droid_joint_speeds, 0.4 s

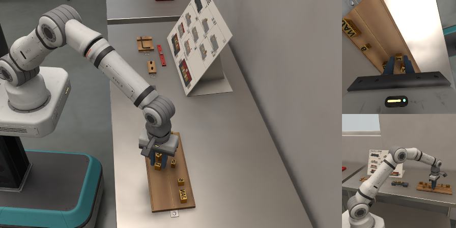R joints 31 41 76 0 62 -108, 604 -333 39, 0 0 -100, -97 22 0, 26. Torso joints 406. Base. Camera 663 -1051 955, -3 72 -70, 100 6 3

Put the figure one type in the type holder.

[0.00, 0.00, 0.00, 0.00, 0.00, 0.00, 1.00, 0.000, 0.000, 0.000, 0.000]
